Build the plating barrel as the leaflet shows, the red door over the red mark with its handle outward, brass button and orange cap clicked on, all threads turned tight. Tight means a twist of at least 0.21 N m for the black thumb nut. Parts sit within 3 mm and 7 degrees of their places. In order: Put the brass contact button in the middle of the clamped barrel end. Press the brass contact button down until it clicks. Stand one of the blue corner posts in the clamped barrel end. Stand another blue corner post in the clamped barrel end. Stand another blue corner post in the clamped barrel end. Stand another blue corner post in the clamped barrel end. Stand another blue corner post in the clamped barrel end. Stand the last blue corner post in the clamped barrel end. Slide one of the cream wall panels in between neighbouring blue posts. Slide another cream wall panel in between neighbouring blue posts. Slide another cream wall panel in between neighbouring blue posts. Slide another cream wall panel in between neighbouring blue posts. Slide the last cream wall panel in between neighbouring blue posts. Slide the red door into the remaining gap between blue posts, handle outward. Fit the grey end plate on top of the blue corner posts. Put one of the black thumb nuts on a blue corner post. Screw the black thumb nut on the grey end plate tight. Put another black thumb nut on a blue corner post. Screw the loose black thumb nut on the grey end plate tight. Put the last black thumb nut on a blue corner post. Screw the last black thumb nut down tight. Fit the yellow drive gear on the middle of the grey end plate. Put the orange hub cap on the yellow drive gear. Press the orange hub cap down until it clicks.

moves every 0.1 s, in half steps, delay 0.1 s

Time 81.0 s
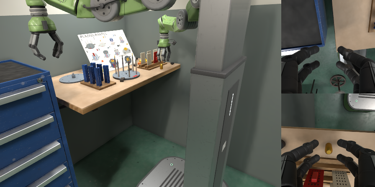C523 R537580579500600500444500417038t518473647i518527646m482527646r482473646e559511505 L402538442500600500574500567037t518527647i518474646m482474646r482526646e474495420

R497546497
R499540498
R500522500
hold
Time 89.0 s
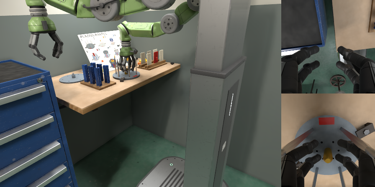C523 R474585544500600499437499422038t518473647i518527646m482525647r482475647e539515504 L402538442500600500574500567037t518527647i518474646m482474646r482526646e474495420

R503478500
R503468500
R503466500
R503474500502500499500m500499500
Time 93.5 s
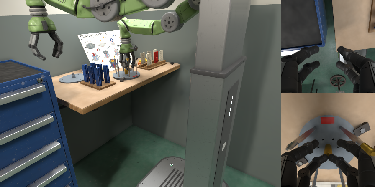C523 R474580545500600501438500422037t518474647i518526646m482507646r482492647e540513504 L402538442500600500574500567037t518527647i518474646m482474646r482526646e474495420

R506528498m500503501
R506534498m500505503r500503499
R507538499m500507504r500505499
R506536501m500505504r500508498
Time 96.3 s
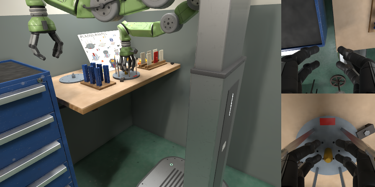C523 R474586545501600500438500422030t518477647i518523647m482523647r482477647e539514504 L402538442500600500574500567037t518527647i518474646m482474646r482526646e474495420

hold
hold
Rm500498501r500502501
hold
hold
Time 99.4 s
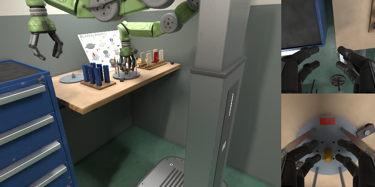C523 R474585545501600500438500422039t518473647i518528647m482525647r482475647e539514504 L402538442500600500574500567037t518527647i518474646m482474646r482526646e474495420

Rm500501500
R503492500
R503482500
R500458500
R500434500
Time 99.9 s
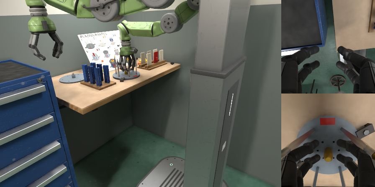C523 R474584545501600500438500422036t518474647i518526647m482526647r482474647e539514504 L402538442500600500574500567037t518527647i518474646m482474646r482526646e474495420

R502414499
R502406499
R495416494
R487434487
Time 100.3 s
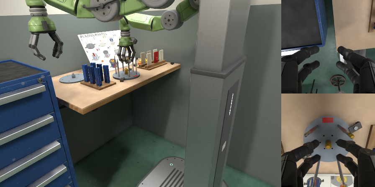C523 R474568545500600500438500422036t518474647i518526647m482526647r482474647e539510504 L402538442500600500574500567037t518527647i518474646m482474646r482526646e474495420

R470462470
R451482452500502500500
R431494435
R418496425498502501500
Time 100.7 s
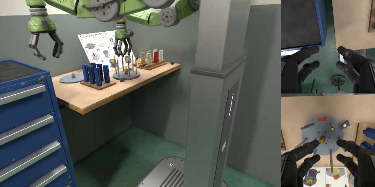C523 R468559539501600500437501422036t518474647i518526647m482526647r482474647e535506503 L402538442500600500574500567037t518527647i518474646m482474646r482526646e474495420

R413500418
R411500415
R411500415
R413498418500502503500
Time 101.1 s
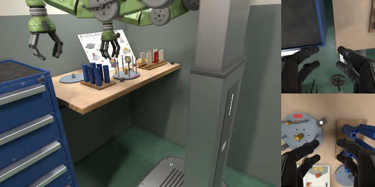C523 R450559523501600500437501423036t518474647i518526647m482526647r482474647e523504501 L402538442500600500574500567037t518527647i518474646m482474646r482526646e474495420

R421498428
R431498437498502501500
R453500455
R473500473
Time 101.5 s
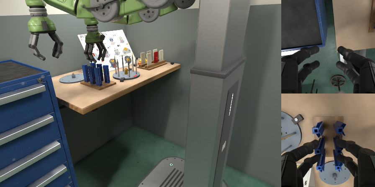C523 R433559507501600500436501423036t518474647i518526647m482526647r482474647e509499496 L402538442500600500574500567037t518527647i518474646m482474646r482526646e474495420

R490500488500500503500
hold
hold
hold
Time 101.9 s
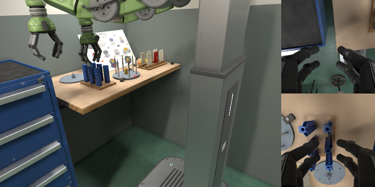C523 R429559503501600500436500424036t518474647i518526647m482526647r482474647e505498495 L402538442500600500574500567037t518527647i518474646m482474646r482526646e474495420

hold
hold
R504520502t500505500i500495500m500495500r500505500
R504540502501500502500t500506499i500491498m500491498r500509498
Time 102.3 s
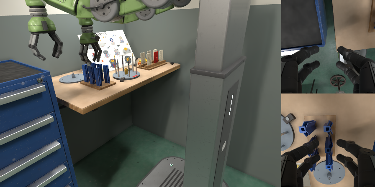C523 R429559503500600500436500424036t518474647i518526647m482526647r482474647e505498495 L402538442500600500574500567037t518527647i518474646m482474646r482526646e474495420

R506548501t500502500i500498500m500498500r500502500
R504538502t500504499i500496499m500495499r500505499
R504522502t500500501i500501501m500500501r500499501
hold
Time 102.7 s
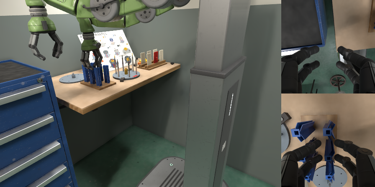C523 R429568504500600500436500424025t518480646i518520646m482521646r482480646e506500495 L402538442500600500574500567037t518527647i518474646m482474646r482526646e474495420

hold
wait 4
R504498499
hold
hold
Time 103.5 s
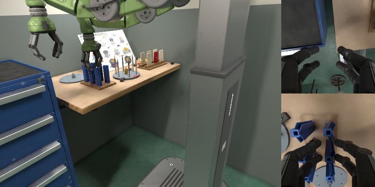C523 R429568504500600500435500424026t518479647i518521647m482521647r482479647e506501495 L402538442500600500574500567037t518527647i518474646m482474646r482526646e474495420

hold
Rt500500499m500493500r500506500
hold
Rm500493500r500507500
Rm500492499r500507500
Rm500492498r500507499
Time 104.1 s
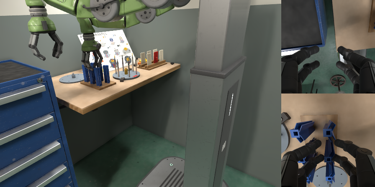C523 R429568504500600500436500424026t518479646i518521647m482515647r482484647e506501495 L402538442500600500574500567037t518527647i518474646m482474646r482526646e474495420

Rm500491498r500508499
Rm500491498r500509498
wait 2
R503494500
R503484500
R503462500
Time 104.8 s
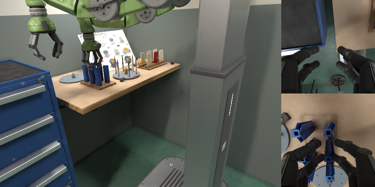C523 R429568504500600500436500424026t518479646i518521647m482514648r482485648e506501495 L402538442500600500574500567037t518527647i518474646m482474646r482526646e474495420

R504442502500498500500
R506420508500490500500
R512404518500480500500
R519396536500458500500
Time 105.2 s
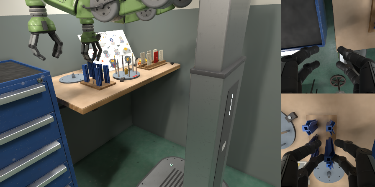C523 R430555505500600500439500421026t518479646i518521647m482514648r482485648e507498495 L402538442500600500574500567037t518527647i518474646m482474646r482526646e474495420

R528400554499436498500
R538416572500416497500
R544436583502402499500
R546464589502396499500 L503498500
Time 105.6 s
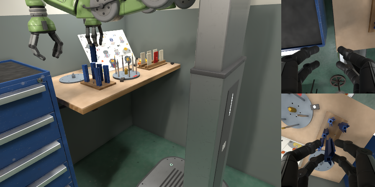C523 R435536516499600500483500401026t518479646i518521647m482514648r482485648e509490499 L402538442500600500574500567037t518527647i518474646m482474646r482526646e474495420

R546484589502396499500
R545496587502396499500
R545498587500396500500
R545498587500396500500
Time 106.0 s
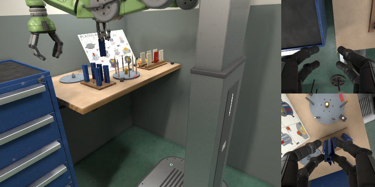C523 R444533535499600500554500416026t518479646i518521647m482514648r482485648e515485506 L402538442500600500574500567037t518527647i518474646m482474646r482526646e474495420

R544498583502400499500
R540498571502412499500
R531498557500430500500e507496525
R522500536501454502500
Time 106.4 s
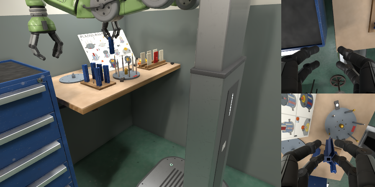C523 R452533551500600499595500468026t518479646i518521647m482514648r482485648e519480513 L402538442500600500574500567037t518527647i518474646m482474646r482526646e474495420

R512502518503474500500
R505500506
hold
R503498500500500500500
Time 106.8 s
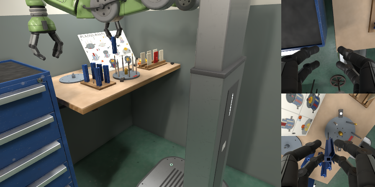C523 R454533555500600500599500484026t518479646i518521647m482514648r482485648e520481515 L402538442500600500574500567037t518527647i518474646m482474646r482526646e474496420

hold
hold
R502504499501498502500
R500510497501496502500
R502514496
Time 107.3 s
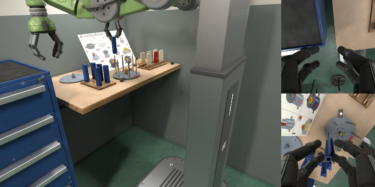C523 R454534555500600500599500485026t518479646i518521647m482514648r482485648e520481515 L402538442500600500574500567037t518527647i518474646m482474646r482526646e474496420

R503514497498498501500
R503514500
R503514500
R503508500
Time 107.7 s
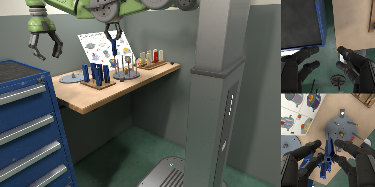C523 R454537555499600500599501486026t518479646i518521647m482514648r482485648e520483515 L402538442500600500574500567037t518527647i518474646m482474646r482526646e474496420

hold
hold
hold
R502518499
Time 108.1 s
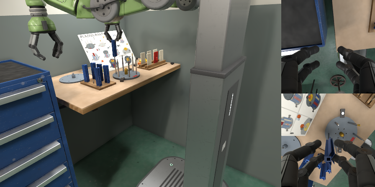C523 R454538555499600500599501486026t518479646i518521647m482514648r482485648e520484515 L402538442500600500574500567037t518527647i518474646m482474646r482526646e474496420

R502536499
R504550499
R503554500
R503566500
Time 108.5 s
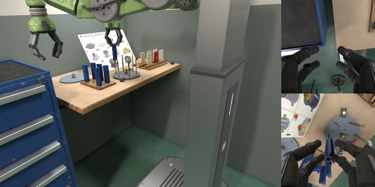C523 R454546555499600500599501486026t518479646i518521647m482514648r482485648e520487515 L402538442500600500574500567037t518527647i518474646m482474646r482526646e474496420

R502574499
R503576497
R502570499
R503554500
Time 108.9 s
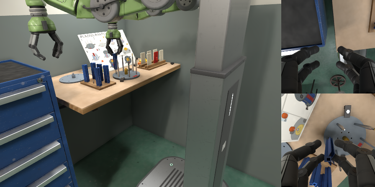C523 R454561555499600500599500486026t518479646i518521647m482514648r482485648e520494515 L402538442500600500574500567037t518527647i518474646m482474646r482526646e474496420

R503536500
R503518500
hold
hold
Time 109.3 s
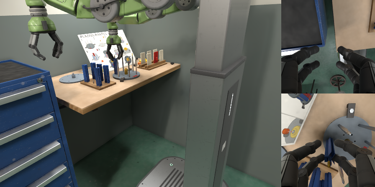C523 R454568555499600500599501486026t518479646i518521647m482514648r482486648e520497515 L402538442500600500574500567037t518527647i518474646m482474646r482526646e474496420

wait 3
Rm500495499r500504499
Rm500499500r500501500
Rt500499500i500501500m500501500r500499500
Rt500498500i500502500m500502500r500498500
Rt500497500i500503500m500502499r500498499
Rt500496500i500504500m500503500r500497500
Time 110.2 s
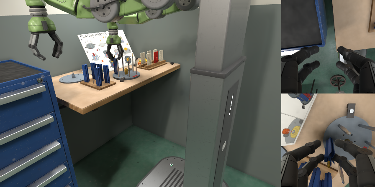C523 R454568555499600500599501486029t518478646i518522647m482516649r482484649e520497515 L402538442500600500574500567037t518527647i518474646m482474646r482526646e474496420

Rt500492500i500508500m500510499r500490499
Rt500495500i500505500m500512499r500489499
Rt500498500i500502500m500509498
Rt500502500i500499500r500496499
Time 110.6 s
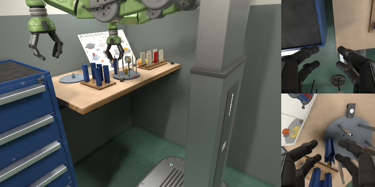C523 R454568555499600500599501486042t518471646i518528647m482525648r482475648e520497515 L402538442500600500574500567037t518527647i518474646m482474646r482526646e474496420

R503494497
R503488497
R502474499500502500500
R499456496500508500500
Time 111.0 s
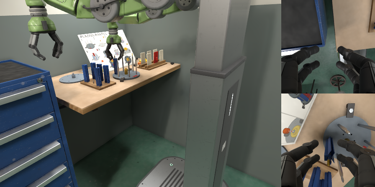C523 R454567555499600500599501486038t518473646i518527647m482527646r482473647e521497515 L402538442500600500574500567037t518527647i518474646m482474646r482526646e474496420

R496452485500522500500
R492466471500542500500
R486482454500566500500
R482494443499586498500
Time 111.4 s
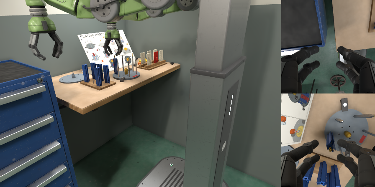C523 R452559551499600500594501465038t518473646i518527647m482527646r482473647e521495513 L402538442500600500574500567037t518527647i518474646m482474646r482526646e474496420

R478498435497598500500
R475498435498602501500
R477498434500604500500
R477498434499604498500
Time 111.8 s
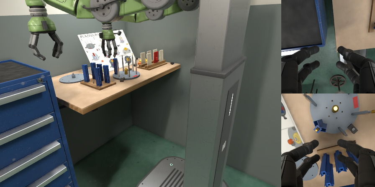C523 R447559538499600501550501413038t518473646i518527647m482527646r482473647e519499508 L402538442500600500574500567037t518527647i518474646m482474646r482526646e474496420

R477498434497604500500e484506477
R477500434498604501500e487504477
R480498437498600501500
R482498443498590501500
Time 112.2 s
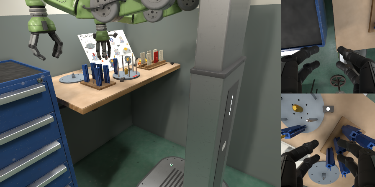C523 R442559524500600501478500403038t518473646i518527647m482527646r482473647e517501503 L402538442500600500574500567037t518527647i518474646m482474646r482526646e474496420

R485498456498570501500
R492500471500548500500
R497498484500526500500
R501498494498510501500
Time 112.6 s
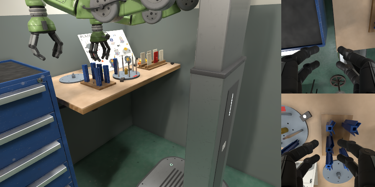C523 R439559515500600501437500422038t518473646i518527647m482527646r482473647e515502499 L402538442500600500574500567037t518527647i518474646m482474646r482526646e474496420

R503498500498502501500
hold
hold
R503520500t500504500i500495500m500496500r500505500
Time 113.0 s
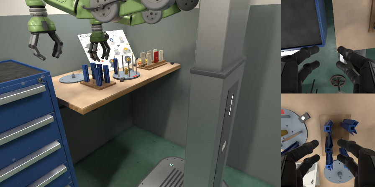C523 R439559515499600500436500424038t518473646i518527647m482527646r482473647e514502499 L402538442500600500574500567037t518527647i518474646m482474646r482526646e474496420

R504542502499500498500
R506550501t500504500i500495500m500496500r500505500
R503540500t500500501i500499500m500499500r500502500
R503522500t500506498i500490497m500491497r500510497
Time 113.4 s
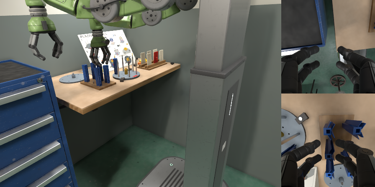C523 R439567515501600499435500424029t518477646i518522647m482524646r482477647e514504499 L402538442500600500574500567037t518527647i518474646m482474646r482526646e474496420

Rt500502500i500499500m500498500r500501500
Rt500506499i500492498m500493499r500508498
Rt500499501i500503501m500502502r500497501
R503500500m500495501r500505501
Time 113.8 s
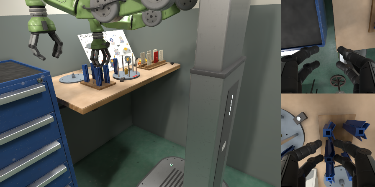C523 R439568515500600499436500424020t518481646i518517646m482519645r482483646e514505499 L402538442500600500574500567037t518527647i518474646m482474646r482526646e474496420

Rm500495501r500506501
Rr500506501
Rm500493499r500508499
Rm500493499r500509498
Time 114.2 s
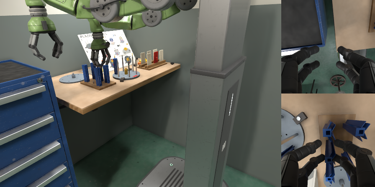C523 R439569515500600500436500424025t518480646i518520646m482516647r482486648e514505499 L402538442500600500574500567037t518527647i518474646m482474646r482526646e474496420

Rm500493500r500509498
hold
Rm500492498
Rm500492498
Rr500509497
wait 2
R503492500
R503482500
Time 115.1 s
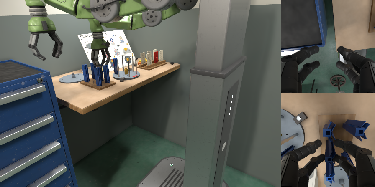C523 R439568515500600500436500424025t518479647i518520646m482515649r482487648e514505499 L402538442500600500574500567037t518527647i518474646m482474646r482526646e474496420

R504460502
R507438505500498500500
R514414520500488500500
R526402538500476500500
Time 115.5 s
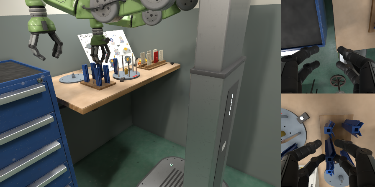C523 R439561516500600500436500423025t518479647i518520646m482516649r482487648e515503499 L402538442500600500574500567037t518527647i518474646m482474646r482526646e474496420

R540396565500462500500
R555400590500448497500
R563418606500436497500
R568444612500432497500
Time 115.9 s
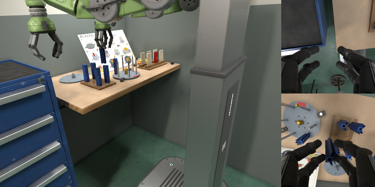C523 R446541528500600500457500410025t518479647i518520646m482516649r482487648e518495504 L402538442500600500574500567037t518527647i518474646m482474646r482526646e474496420

R569470614500432497500e530458543 Le498502501
R569490614500432497500
R564500605500436500500
R557504590500444500500
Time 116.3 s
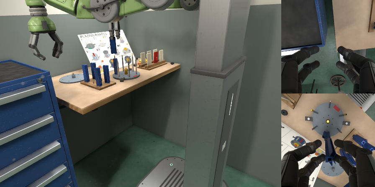C523 R459533551501600499505499400025t518479647i518520646m482516649r482487648e524486512 L402538442500600500574500567037t518527647i518474646m482474646r482526646e474496420

R542498564502460499500
R526498538502476499500
R511498517503488500500
hold
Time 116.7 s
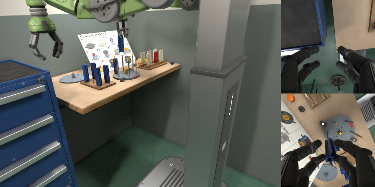C523 R468534565501600499534499406025t518479647i518520646m482516649r482487648e527484518 L402538442500600500574500567037t518527647i518474646m482474646r482526646e474496420

hold
hold
hold
hold
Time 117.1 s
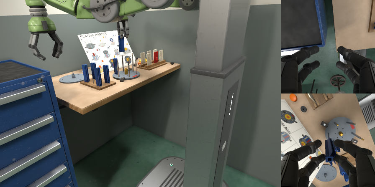C523 R468534566501600500536500407025t518479647i518520646m482516649r482487648e527484518 L402538442500600500574500567037t518527647i518474646m482474646r482526646e474496420

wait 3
R502508499496498498500
R500518500490498498500
R501524502490498498500
R501522502
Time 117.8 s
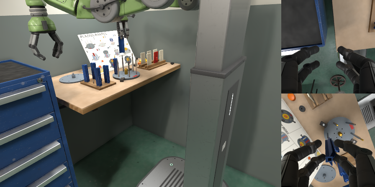C523 R468536566502600497537497407025t518479647i518520646m482516649r482487648e526484519 L402538442500600500574500567037t518527647i518474646m482474646r482526646e474496420

R503520500
R504516499
R503508497
hold
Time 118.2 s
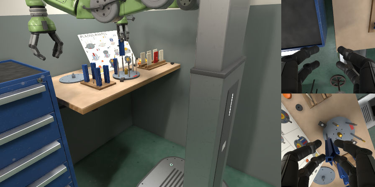C523 R468540566503600495537494407025t518479647i518520646m482516649r482487648e526486520 L402538442500600500574500567037t518527647i518474646m482474646r482526646e474496420

hold
hold
R503516500
R503534500
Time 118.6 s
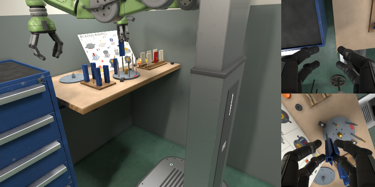C523 R468541566503600495537495407025t518479647i518520646m482516649r482487648e526486520 L402538442500600500574500567037t518527647i518474646m482474646r482526646e474496420

R503548500
R502554499
R503564497
R503572497
